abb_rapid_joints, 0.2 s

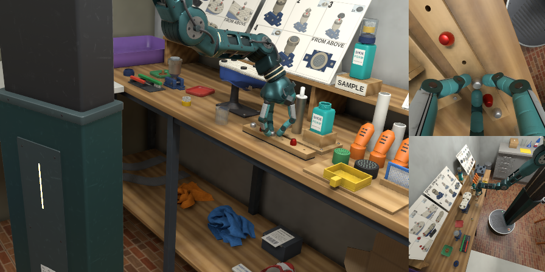R joints 23 22 59 -37 -64 -110, 470 -228 36, -1 1 -100, -16 99 1, 21, tips 0 -19 153, 16 9 152, -16 9 153. Torso joints 830. Base. Camera -696 -640 504, 81 44 -38, 50 -86 6
MoveAbsJ [22.7,22.0,59.2,-37.5,-63.7,-110.2], vmax, fine, tool0;
g_MoveTo 21.0;
Set_thumb [0.0,-19.1,152.7];
Set_index [15.9,9.2,152.2];
Set_middle [-16.4,9.5,152.7];
Set_torso [829.9];
Set_base [0.0,0.0,0.0];

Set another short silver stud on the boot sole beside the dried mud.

MoveAbsJ [22.7,22.2,58.8,-37.5,-63.6,-110.1], vmax, fine, tool0;
g_MoveTo 0.8;
Set_thumb [0.0,-13.3,152.7];
Set_index [12.0,7.2,152.6];
Set_middle [-11.4,6.5,152.6];
Set_base [-0.1,0.0,0.0];
